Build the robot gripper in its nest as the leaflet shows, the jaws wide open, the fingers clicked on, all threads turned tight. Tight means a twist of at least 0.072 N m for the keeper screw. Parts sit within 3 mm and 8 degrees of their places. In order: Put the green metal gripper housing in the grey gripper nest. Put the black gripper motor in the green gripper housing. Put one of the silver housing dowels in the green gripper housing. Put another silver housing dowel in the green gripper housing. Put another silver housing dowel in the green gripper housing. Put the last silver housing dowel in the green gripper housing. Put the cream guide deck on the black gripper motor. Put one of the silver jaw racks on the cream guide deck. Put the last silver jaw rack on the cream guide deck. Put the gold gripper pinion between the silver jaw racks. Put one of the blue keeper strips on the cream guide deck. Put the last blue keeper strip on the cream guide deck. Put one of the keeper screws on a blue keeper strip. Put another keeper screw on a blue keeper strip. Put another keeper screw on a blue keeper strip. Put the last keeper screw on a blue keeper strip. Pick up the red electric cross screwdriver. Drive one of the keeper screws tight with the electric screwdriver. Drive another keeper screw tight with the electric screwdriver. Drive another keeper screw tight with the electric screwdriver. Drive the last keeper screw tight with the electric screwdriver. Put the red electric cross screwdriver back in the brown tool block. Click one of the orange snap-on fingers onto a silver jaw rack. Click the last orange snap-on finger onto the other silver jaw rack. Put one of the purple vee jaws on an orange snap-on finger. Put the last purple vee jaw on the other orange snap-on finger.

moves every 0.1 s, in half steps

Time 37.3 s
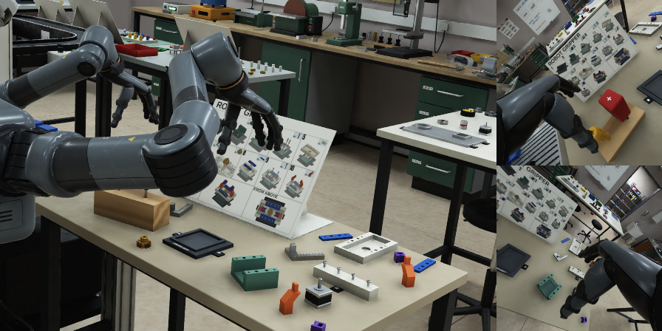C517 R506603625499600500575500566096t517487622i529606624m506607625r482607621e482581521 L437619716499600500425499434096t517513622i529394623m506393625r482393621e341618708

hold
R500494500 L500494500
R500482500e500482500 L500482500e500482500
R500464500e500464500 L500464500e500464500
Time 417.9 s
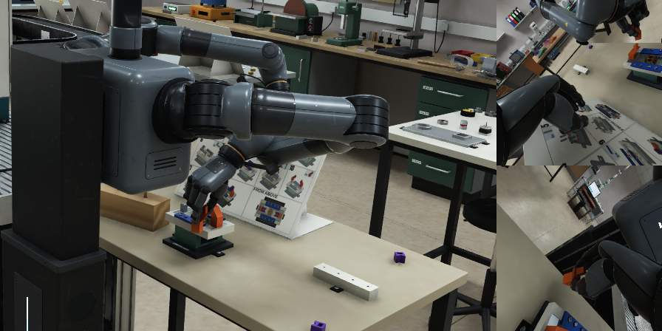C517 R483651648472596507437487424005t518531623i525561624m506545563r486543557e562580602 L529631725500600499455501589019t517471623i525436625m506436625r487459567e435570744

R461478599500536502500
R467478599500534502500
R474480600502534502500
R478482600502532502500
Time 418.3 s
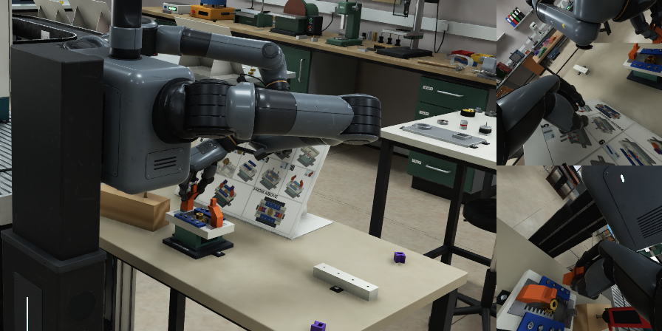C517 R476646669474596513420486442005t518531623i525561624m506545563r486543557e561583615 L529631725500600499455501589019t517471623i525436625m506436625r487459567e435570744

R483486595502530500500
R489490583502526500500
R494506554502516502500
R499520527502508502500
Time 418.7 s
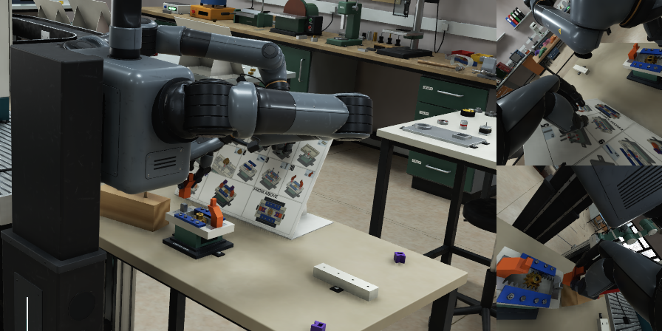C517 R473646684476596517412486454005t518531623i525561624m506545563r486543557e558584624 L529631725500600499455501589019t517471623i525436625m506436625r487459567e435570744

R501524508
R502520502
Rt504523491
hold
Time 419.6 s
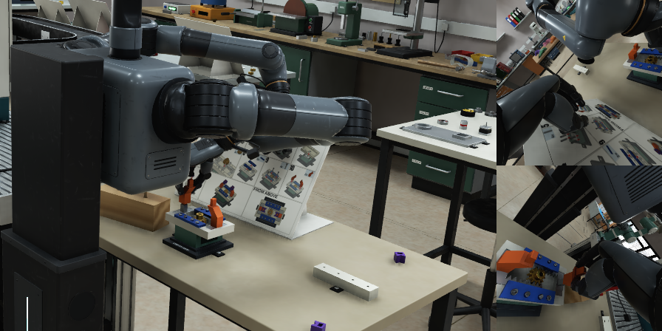C517 R474650684476595518412486454005t517531623i525561624m506545563r486543557e558586625 L529631725500600499455501589019t517471623i525436625m506436625r487459567e435570744

R498504502
R500504500
R500506500
hold
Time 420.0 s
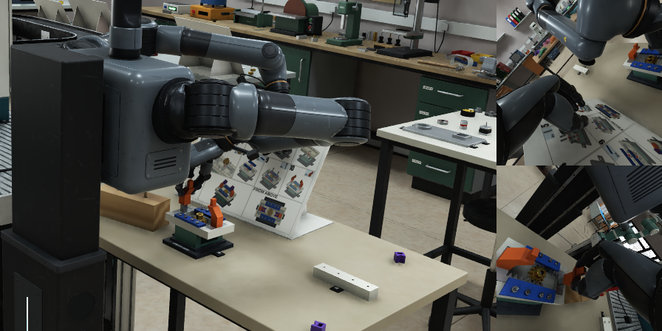C517 R474651685476595518413487453005t517531623i525561624m506545563r486543557e557587625 L529631725500600499455501589019t517471623i525436625m506436625r487459567e435570744

R500504498
R500504498
R500504500
hold
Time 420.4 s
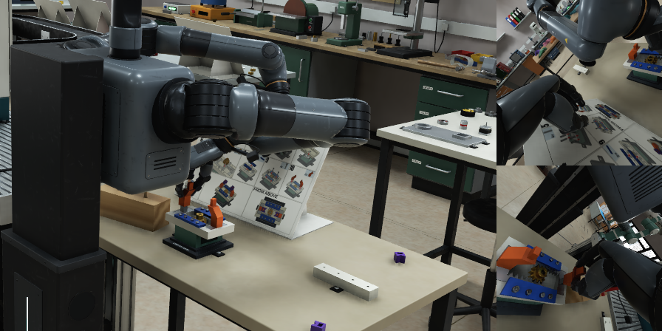C517 R474651685476595518413487453005t517531623i525561624m506545563r486543557e557587625 L529631725500600499455501589019t517471623i525436625m506436625r487459567e435570744

hold
hold
R500506500
R500514500
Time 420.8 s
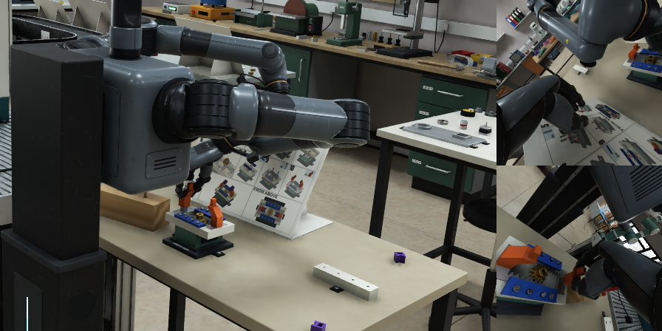C517 R474652685476595518413486453005t517531623i525561624m506545563r486543557e557588625 L529631725500600499455501589019t517471623i525436625m506436625r487459567e435570744

R500516500
R500516500
R500512500
R500508500
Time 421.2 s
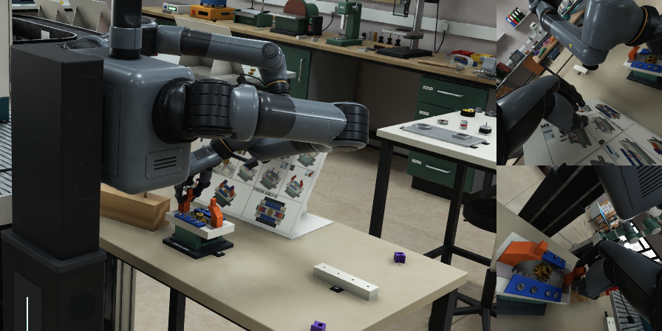C517 R474655685475595518413486453005t517532623i525561624m506545563r486543557e557589626 L529631725500600499455501589019t517471623i525436625m506436625r487459567e435570744

R500506500
R500508498
R500510498
R500512500
R500514500
R500516500
R500518500t507523492 L500500502
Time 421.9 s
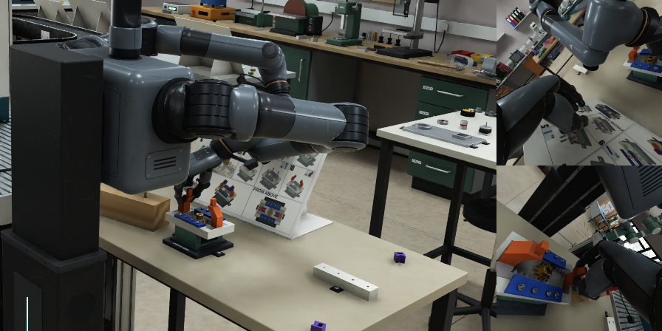C517 R473656685475595518413486453005t516532622i525560624m506545563r486543557e557590626 L529631725500600499455501589019t517471623i525436625m506436625r487459567e435570744

R500520500
R500520500t503523492
R500522500
hold
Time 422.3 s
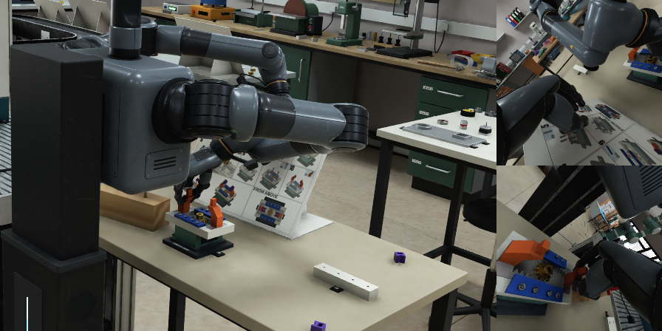C517 R473656685475595518413486453004t515532622i525560624m506545563r486543557e557590626 L529631725500600499455501589019t517471623i525436625m506436625r487459567e435570744

R500518500
hold
hold
R500512502
R498506502
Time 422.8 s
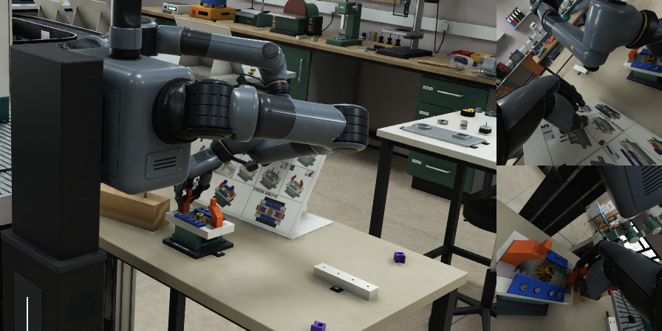C517 R474657684475595518413486454004t512533622i525560624m506545563r486543557e557590626 L529631725500600499455501589019t517471623i525436625m506436625r487459567e435570744

R498502502
R498498502
R500494502
R498492502
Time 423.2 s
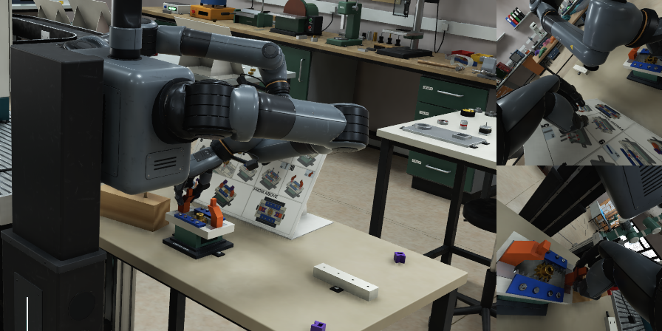C517 R474656685476595518413486453004t513532622i525560624m506545563r486543557e557590626 L529631725500600499455501589019t517471623i525436625m506436625r487459567e435570744

R498492500
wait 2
Rt504517495i498483493
Rt501506499i499494498
Rt500499500i500501500
